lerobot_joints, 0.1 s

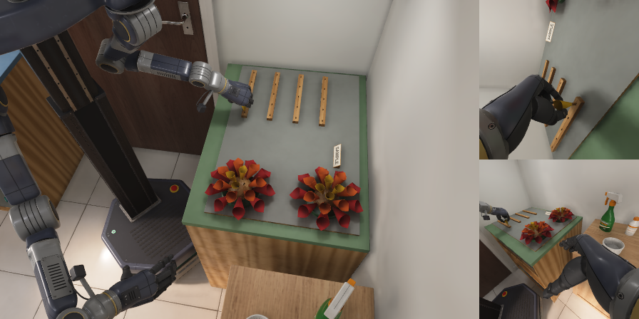R joints 17 44 -11 45 65 -104 -47, 500 -123 174, -55 42 -72, 52 85 10, 96, tips 15 -12 123, 21 106 124, 4 106 125, -13 107 122, -28 104 102. L joints 9 -41 33 114 -1 -37 -12, 174 481 73, -22 44 -87, -90 -43 1, 7, tips 15 -30 125, 16 -60 126, 7 -44 73, -10 -40 65, -21 -39 59. Torso joints 698. Base. Camera 899 -103 1066, -45 34 -83, 65 76 -5
{"right_j1.pos": 16.5, "right_j2.pos": 44.3, "right_j3.pos": -11.2, "right_j4.pos": 44.8, "right_j5.pos": 65.3, "right_j6.pos": -103.9, "right_j7.pos": -46.9, "right_grip.pos": 100, "right_thumb_x.pos": 14.9, "right_thumb_y.pos": -12.0, "right_thumb_z.pos": 123.1, "right_index_x.pos": 21.1, "right_index_y.pos": 105.6, "right_index_z.pos": 124.2, "right_middle_x.pos": 4.0, "right_middle_y.pos": 106.3, "right_middle_z.pos": 125.3, "right_ring_x.pos": -12.5, "right_ring_y.pos": 106.7, "right_ring_z.pos": 121.6, "right_little_x.pos": -28.1, "right_little_y.pos": 104.3, "right_little_z.pos": 102.2, "left_j1.pos": 8.8, "left_j2.pos": -40.6, "left_j3.pos": 33.5, "left_j4.pos": 113.6, "left_j5.pos": -1.3, "left_j6.pos": -37.1, "left_j7.pos": -11.9, "left_grip.pos": 7, "left_thumb_x.pos": 15.1, "left_thumb_y.pos": -30.0, "left_thumb_z.pos": 124.8, "left_index_x.pos": 15.7, "left_index_y.pos": -60.1, "left_index_z.pos": 125.6, "left_middle_x.pos": 6.6, "left_middle_y.pos": -44.1, "left_middle_z.pos": 73.1, "left_ring_x.pos": -10.2, "left_ring_y.pos": -40.2, "left_ring_z.pos": 65.3, "left_little_x.pos": -21.3, "left_little_y.pos": -39.2, "left_little_z.pos": 58.7, "t1.pos": 697.9, "forward.pos": 0.0, "left.pos": 0.0, "turn_left.pos": 0.0}

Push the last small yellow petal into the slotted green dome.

{"right_j1.pos": 16.5, "right_j2.pos": 44.4, "right_j3.pos": -11.2, "right_j4.pos": 44.7, "right_j5.pos": 65.3, "right_j6.pos": -103.9, "right_j7.pos": -46.9, "right_grip.pos": 100, "right_thumb_x.pos": 14.9, "right_thumb_y.pos": -12.0, "right_thumb_z.pos": 123.1, "right_index_x.pos": 21.1, "right_index_y.pos": 105.6, "right_index_z.pos": 124.3, "right_middle_x.pos": 3.9, "right_middle_y.pos": 106.3, "right_middle_z.pos": 125.3, "right_ring_x.pos": -12.6, "right_ring_y.pos": 106.7, "right_ring_z.pos": 121.6, "right_little_x.pos": -28.2, "right_little_y.pos": 104.3, "right_little_z.pos": 102.2, "left_j1.pos": 9.0, "left_j2.pos": -39.8, "left_j3.pos": 33.0, "left_j4.pos": 115.6, "left_j5.pos": -1.9, "left_j6.pos": -39.8, "left_j7.pos": -11.8, "left_grip.pos": 0, "left_thumb_x.pos": 15.8, "left_thumb_y.pos": -39.7, "left_thumb_z.pos": 122.1, "left_index_x.pos": 17.1, "left_index_y.pos": -51.3, "left_index_z.pos": 122.7, "left_middle_x.pos": 6.6, "left_middle_y.pos": -44.1, "left_middle_z.pos": 70.1, "left_ring_x.pos": -10.2, "left_ring_y.pos": -40.2, "left_ring_z.pos": 62.5, "left_little_x.pos": -20.5, "left_little_y.pos": -39.9, "left_little_z.pos": 56.4, "t1.pos": 697.8, "forward.pos": 0.0, "left.pos": 0.0, "turn_left.pos": 0.0}
